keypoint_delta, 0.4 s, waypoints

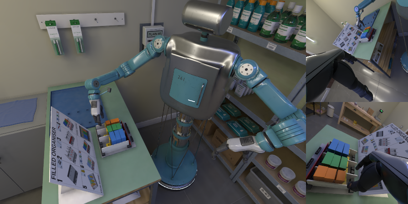R -267 741 707, 15 99 5, 2 5 -100, 28, tips 15 17 125, 15 77 126, 7 44 74. L 332 555 360, 0 100 0, 98 0 -18, 96, tips 15 12 123, 21 -106 124, 4 -106 125. Base. Camera 857, 4 63 77, 100 -6 0

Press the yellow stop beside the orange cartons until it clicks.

R485506491525497492460504505t500499500i500500500m500500500 L500500500t500500500i500500500m500500500 B500500500
